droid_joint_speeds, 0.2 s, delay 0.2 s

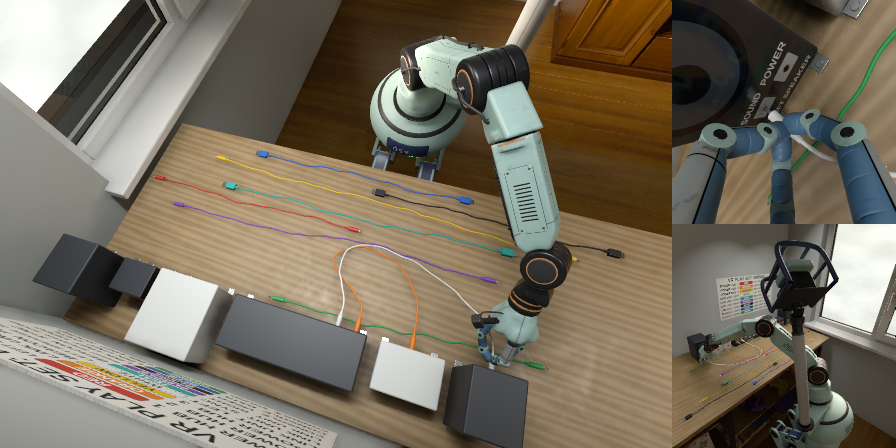R joints -32 37 72 130 -34 67, 663 314 830, 63 -1 -77, -77 2 -63, 0, tips 0 -3 140, 10 2 144, -9 3 144. Torso joints 97. Base. Camera 795 49 1649, -38 -18 -91, -31 95 -6

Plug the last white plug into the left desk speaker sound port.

[0.01, 0.04, -0.09, 0.06, -0.02, -0.07, 0.83, 0.000, 0.000, 0.000, 0.000, 0.000, 0.000, 0.000, 0.000, 0.000, 0.000, 0.000, 0.000, 0.00]
